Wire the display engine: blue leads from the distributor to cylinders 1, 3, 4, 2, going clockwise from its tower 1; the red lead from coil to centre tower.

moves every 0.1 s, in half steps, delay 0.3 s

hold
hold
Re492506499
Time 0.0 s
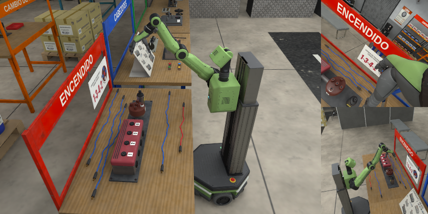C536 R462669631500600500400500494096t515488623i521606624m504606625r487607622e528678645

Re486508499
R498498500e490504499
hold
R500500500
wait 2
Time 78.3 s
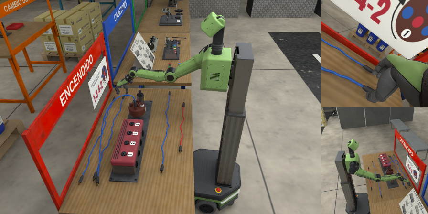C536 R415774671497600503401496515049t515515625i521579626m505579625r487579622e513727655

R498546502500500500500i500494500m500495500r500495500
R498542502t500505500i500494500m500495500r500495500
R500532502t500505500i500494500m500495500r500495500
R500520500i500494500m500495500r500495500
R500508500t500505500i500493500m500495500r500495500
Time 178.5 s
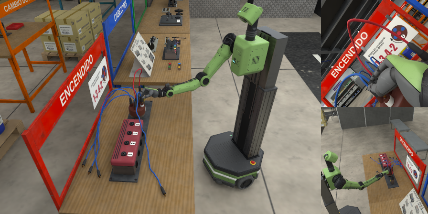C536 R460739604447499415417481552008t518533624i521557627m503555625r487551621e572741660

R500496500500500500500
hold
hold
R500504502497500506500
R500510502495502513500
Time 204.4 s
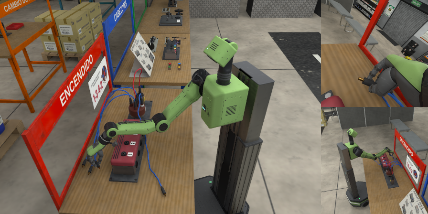C536 R401766488491599496409490459009t514532625i530554626m503557625r487554622e494736528

R524462542519484528500
R529456545521484528500
R533454545521486528500
R536454543521486528500
R538456540521488528500
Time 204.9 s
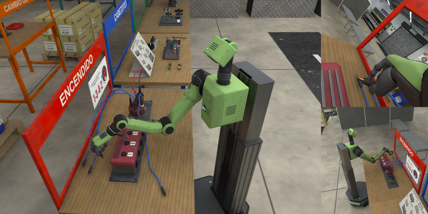C536 R406754500462592510424475440009t514532625i530554626m503557625r487554622e504747534

R536460537521488528500
R533466533523488528500
R533474527523488528500
R530482521523488528500
R530490519523490526500
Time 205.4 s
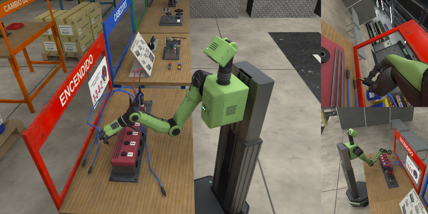C536 R415743510439577519438470427009t514532625i530554626m503557625r487554622e514755540

R532496519523490526500
R536500521525490528500
R543502524527492527500
R549504527527494526500
R553502529527494526500
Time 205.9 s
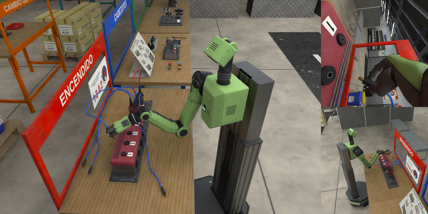C536 R424739517418551527455474414009t514532625i530554626m503557625r487554622e528761544

R557500531527496526500
R559498532529496525500
R560498536529496525500
R556502539528496523500
R538512534524494520500
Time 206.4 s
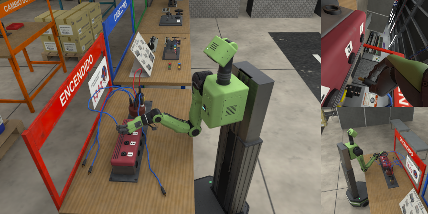C536 R436738524409526532464486408009t514532625i530554626m503557626r487554622e548765552

R509528525516494515500
R491534515509496507500
R490522505
hold
hold
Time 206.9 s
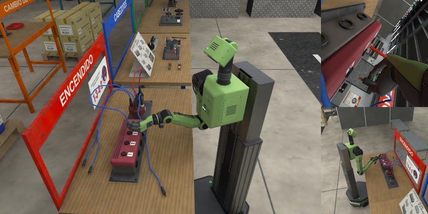C536 R445742533405502530470500405009t514532625i530554626m503557626r487554622e560764569

hold
hold
hold
hold
hold
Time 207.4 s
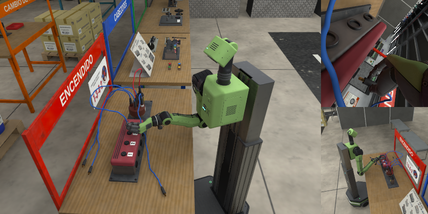C536 R445743533405502530470500405009t514532625i530554626m503557626r487554622e560764569

hold
hold
hold
hold
hold
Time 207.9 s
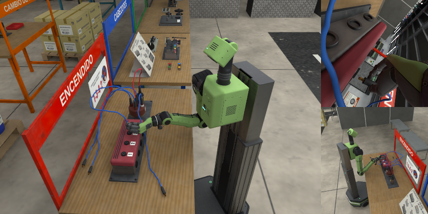C536 R445743533405502530470500405009t514532625i530554626m503557626r487554622e560764569

hold
hold
hold
hold
hold
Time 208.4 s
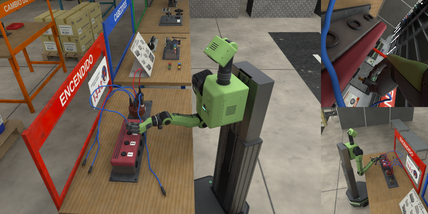C536 R445743533405502530470500405009t514532625i530554626m503557626r487554622e560764569

hold
hold
hold
hold
hold
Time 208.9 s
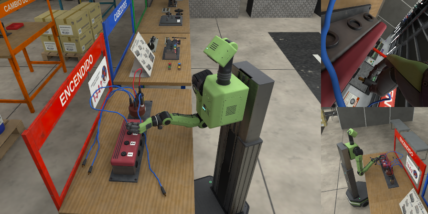C536 R445743533405502530470500405009t514532625i530554626m503557626r487554622e560764569

R500500498492498505500
R500502498483496510500
R502502498481494512500
R502502498483494512500
R502504500487496509500
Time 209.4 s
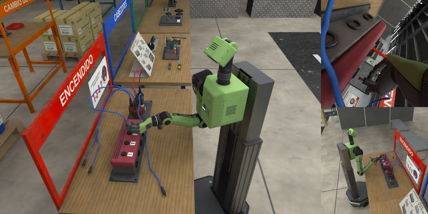C536 R445743532404501529471494404009t513532625i530554626m503558626r487554622e561764570

R502508500
R500508500
R500508500
R500508500
R500508500
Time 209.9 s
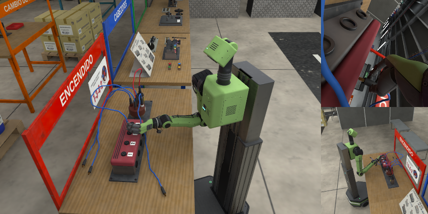C536 R445744532404497526475483405009t513532625i530554626m503558626r487554622e563763571

R500508500
R500508500
hold
hold
R500504500
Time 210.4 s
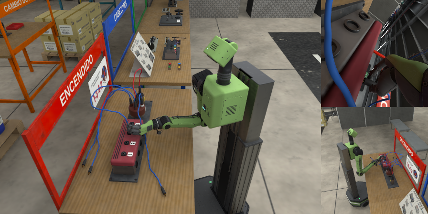C536 R445746532404497526475483405009t513532625i530554626m503558626r487554622e563763571

hold
hold
hold
hold
hold
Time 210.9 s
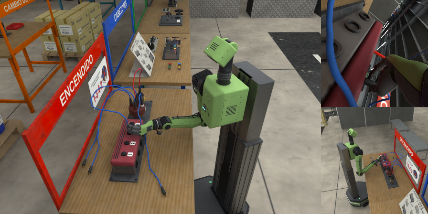C536 R445746532404497526475483405009t513532625i530554626m502558626r487554622e563763571

hold
R500510500t507541481i490479491m502486494r501494497
R498518500t507544478i489478489m502485493
R498526502500500496500t508544477i491475488
R498528500502500496500t509544477i496472486m502483492
R500530502501502494500m503483492
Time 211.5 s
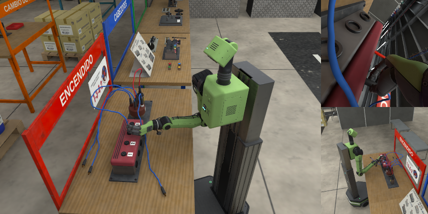C536 R445748532404497526475483405009t511533625i523556627m502558627r487554622e564763571

R500532504501500492500
R499532508
R497532508501500492500
R495532507
R492532503
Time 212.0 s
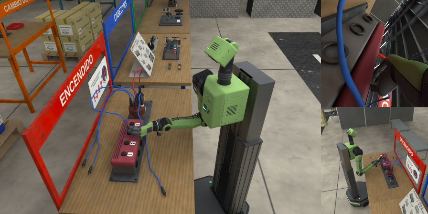C536 R445749533403497526475483405009t509534624i521556627m504560627r487554622e564763572

R494532501501502492500
R496530498
R496528500501502492500
R498524504
R498514504502500496500
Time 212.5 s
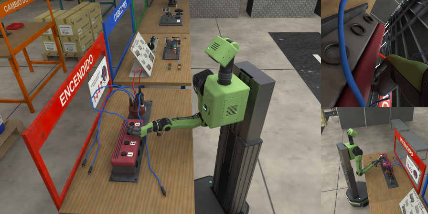C536 R445750532404497527474483405009t508533624i521556627m504559627r487554622e564763570

R496502502500500498500
R498494500498500500500
R498490498498500502500
R498490498
hold
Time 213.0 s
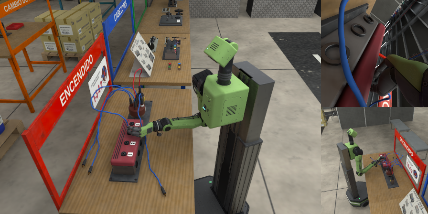C536 R445750532404497526474483405009t510533625i522556627m505559627r487553621e564763571

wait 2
R498494498t509540481i497476489m500486493r500498499
R500496498t506519492i499494496m499500497r500510501
R508492495t505493499i500518500m499513499r500522501
R517484492498502500500t504482500i500519500m500518499r500519501
R533478487496504498500t503479500i500523498m500517499r500514500
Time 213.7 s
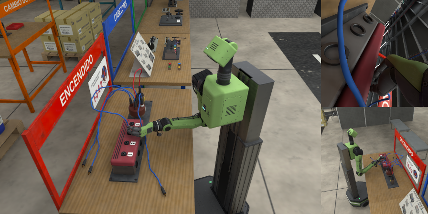C536 R445750532404497527474483405009t511533625i522556627m504559627r487553621e565763570

R543478486494506497500t501485500i499512498m500510499r500510499
R531480491485504493500t500495500i499505499r500507500
R514480495477500490500r500504500
R504482498473496487500t500501500
R504482498473496487500t500501500i500499500
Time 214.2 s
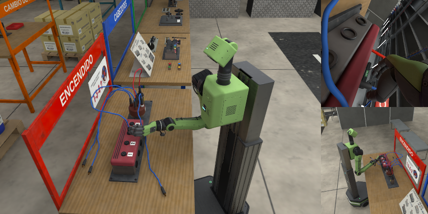C536 R452745530405500530471479407050t515514624i522580625m504578625r488577621e573763563

R508482495473496487500t500501500
R508480495473496487500
R508480495473496487500
R508482497475498488500
R506490497483498492500
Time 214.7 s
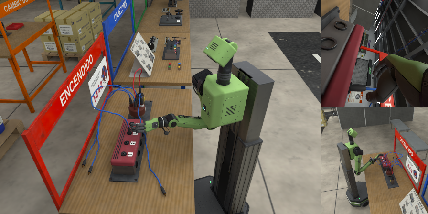C536 R454741529405518525469460414049t515514624i521579625m504579625r487579622e572763563

hold
hold
R500500500
hold
B500500508
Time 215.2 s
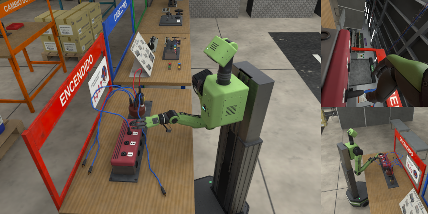C536 R456739528406529520468450420049t515515624i521579625m504579625r487579622e571763564

B500500523
B500500541
B500500554
B500500563
B500500568
B500500569
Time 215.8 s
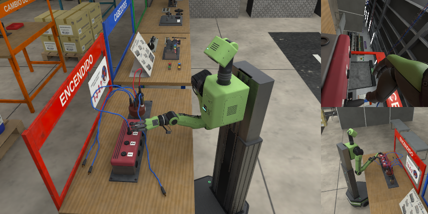C536 R455739518405529512474450417049t515515624i521579625m504579625r487579622e566763562

B500500566
B500500558
B500500546
B500500530
B500500514
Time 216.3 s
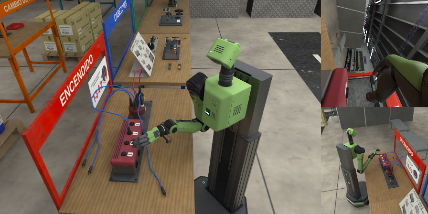C536 R460739484405529486497450414049t515515624i521579625m504579625r487579622e556763557

hold
hold
R472506485496498484500 B500500500
R443510473493498471500
R423508475490502463500
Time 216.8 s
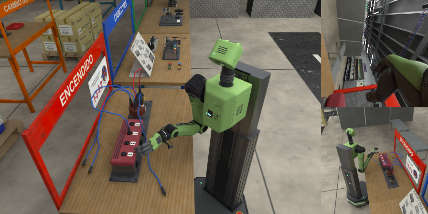C536 R462739477406529481502450414049t515515624i521579625m504579625r487579622e554763555

R418506486490508463500
R419500496490512465500
R420498502491516467500
R420496506489520469500
R421494510489522471500
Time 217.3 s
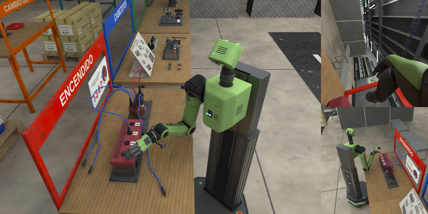C536 R446741472417552480486445418049t515515624i521579625m504579625r487579622e525763552

R423494514489524473500
R425496517487526473500
R430502519487526473500
R432510519487526475500
R436516518487526475500
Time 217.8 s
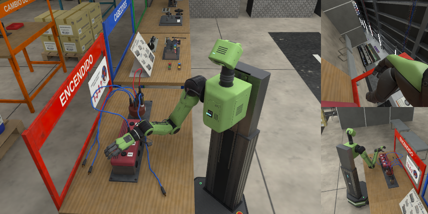C536 R426741475432572489455446430049t515515624i521579625m504579625r487579622e504756548

R439524516489526475500
R443532516491526475500
R445538517491526473500
R450540521493526473500
R454538523493526475500
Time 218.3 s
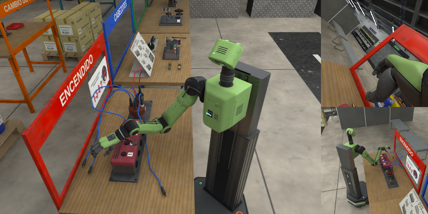C536 R409747479449586494427453450049t515515624i521579625m504579625r487579622e493750542

R458534524493528475500
R460530526493528475500
R463530528494528477500
R467532527494528477500
R471538527494530477500
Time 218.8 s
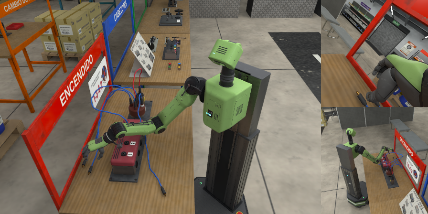C536 R397758485471596498408472474049t515515624i521579625m504579625r487579622e485744536

R474544527492528479500
R482550520494520484500
R489548513495512490500
R497532506498506496500
R500510502
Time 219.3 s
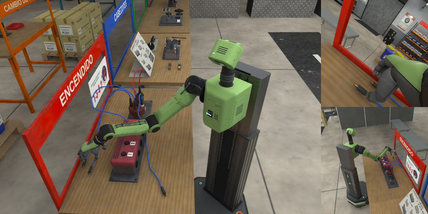C536 R389770492493600497400493502049t515515624i521579625m504579625r487579622e479738532

hold
hold
R498518498500498500500t500504500i500496500m500496500r500496500
R496536496500496498500t500505500i500495500r500495500
R495544494m500495500r500495500
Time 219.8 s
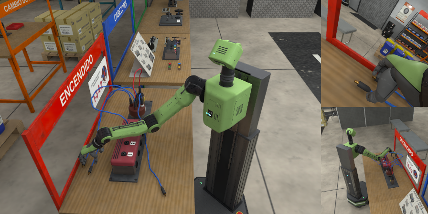C536 R389774492495600496400495505049t515515624i521579625m504579625r487579622e479738531

R498540496498498500500t500504500i500496500m500496500r500495500
R500532498t500504500i500496500m500496500r500495500
R500520500i500496500m500496500r500495500
R500510500500500500500t500504500i500496500m500496500r500495500
Rt500504500i500496500m500496500r500495500
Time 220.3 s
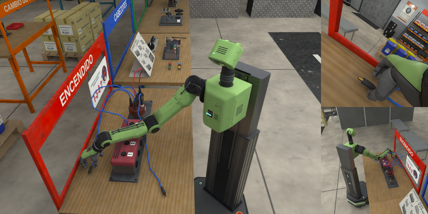C536 R388784492496600495400496503036t515521624i521572625m504572625r488572622e480738530

Rt500504500i500496500m500496500r500495500
Rt500505500i500496500m500496500r500495500
Rt500505500i500496500m500496500r500495500
Rt500505500i500496500m500496500r500495500
Rt500506500i500496500m500496500r500495500
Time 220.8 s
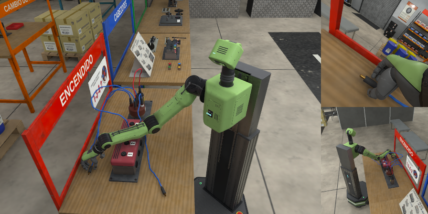C536 R388785491496600494400496503028t515524625i521567625m504567625r488565622e480738529

Rt500506499i500496500m500496500r500495500
Rt500506499i500496500m500496500r500495500
Rt500506500i500496500m500496500r500495500
Rt499500500i500501500m500495500r500495500
Rt500501500i500499500m501500500
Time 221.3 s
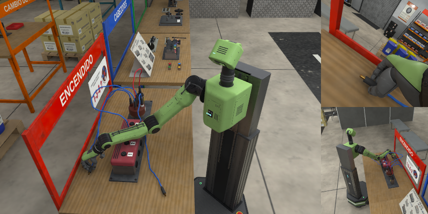C536 R388785491496600494400496503015t515531624i521561625m504561625r488557622e480738529

Rt501514496i499491498m500496499r500499499
Rt502526491i499484495m500493497
Rt504534485i499480492m500490496
Rt503534485i499480491m501490495r500498500
hold
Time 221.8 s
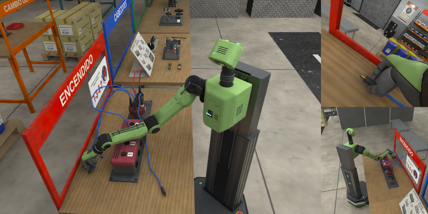C536 R388785491496600494400496503012t516532625i521559626m504558625r487553622e480738529

hold
R496478500503494506500i498480492
R492456503507486511500
R490444505510480519500
R492446505512476523500t504534484m500489495r501493497
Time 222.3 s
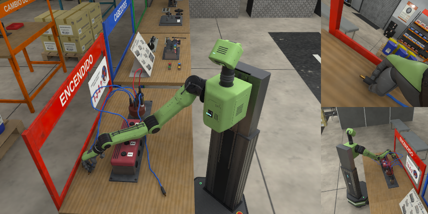C536 R388784492494600495400495501010t515533625i522558626m504558625r487554622e480738530

R492450505515476525500
R494454505515476525500
R496456504515476525500
R497458506515478525500
R499460506516478524500
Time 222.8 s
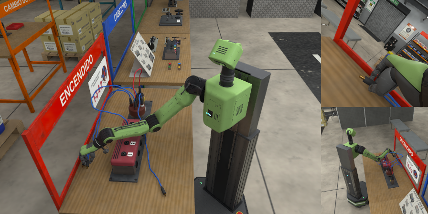C536 R385770493474597504405476479009t516533625i524558626m503557625r487553622e482741537

R500460504516478524500
R500460504517478526500
R502460504517478526500
R504460504517480526500
R504460502515480527500
